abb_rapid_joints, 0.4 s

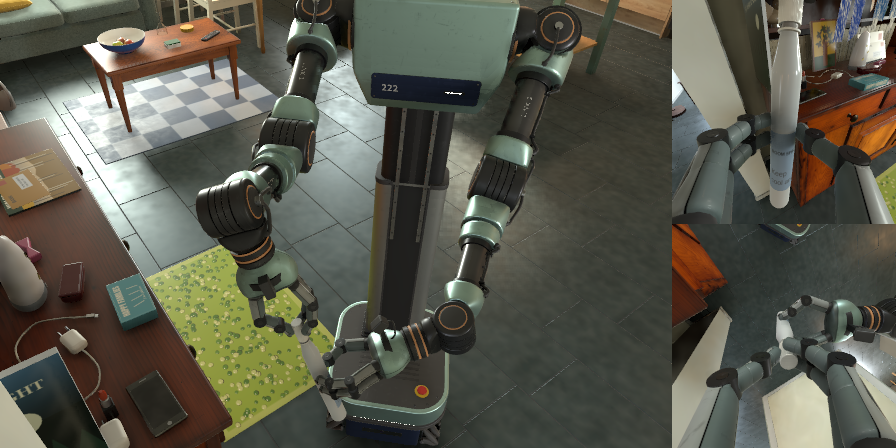R joints 62 1 50 -158 109 76, 687 -163 1210, 4 34 -94, -36 88 31, 4, tips 0 -11 145, 12 7 145, -12 14 147. L joints 43 -14 34 69 -54 -13, 690 -116 1094, 36 -89 -27, -93 -33 -14, 21, tips 0 19 145, 12 -19 146, -12 -19 146. Torso joints 912. Camera 1213 -17 1889, -75 -12 -65, -16 99 1
T_ROB_R: MoveAbsJ [62.4,0.8,50.1,-158.1,109.0,76.4], vmax, fine, tool0;
T_ROB_R: g_MoveTo 3.9;
T_ROB_R: Set_thumb [0.0,-10.5,144.6];
T_ROB_R: Set_index [11.5,6.7,144.9];
T_ROB_R: Set_middle [-11.5,14.2,147.1];
T_ROB_L: MoveAbsJ [43.0,-14.1,33.8,69.1,-54.3,-12.8], vmax, fine, tool0;
T_ROB_L: g_MoveTo 20.8;
T_ROB_L: Set_thumb [0.0,18.6,145.1];
T_ROB_L: Set_index [11.5,-19.3,145.9];
T_ROB_L: Set_middle [-11.5,-19.4,146.0];
Set_torso [911.8];

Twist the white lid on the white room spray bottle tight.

T_ROB_R: MoveAbsJ [62.5,0.7,50.2,-158.4,109.2,82.5], vmax, fine, tool0;
T_ROB_R: g_MoveTo 0.0;
T_ROB_R: Set_thumb [0.0,14.4,130.5];
T_ROB_R: Set_index [11.5,-6.9,137.8];
T_ROB_R: Set_middle [-11.5,-12.7,134.1];
T_ROB_L: MoveAbsJ [42.7,-14.1,34.4,69.0,-54.1,-12.7], vmax, fine, tool0;
T_ROB_L: g_MoveTo 5.5;
T_ROB_L: Set_thumb [0.0,-5.7,133.8];
T_ROB_L: Set_index [11.5,3.0,136.9];
T_ROB_L: Set_middle [-11.5,2.6,136.8];
